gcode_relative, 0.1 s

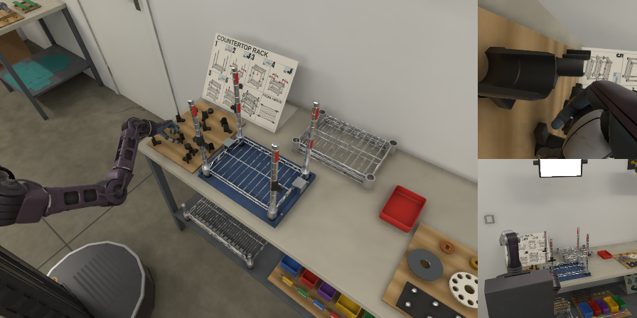R 647 -104 28, 29 -65 -71, 91 41 0, 14, tips 13 21 104, 13 58 105, 5 36 62, -8 34 55, -18 33 50. Base. Camera 127 -891 934, 48 43 -76, 61 -79 -6

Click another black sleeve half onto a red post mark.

G91 G1 X0.0 Y0.2 Z-0.7
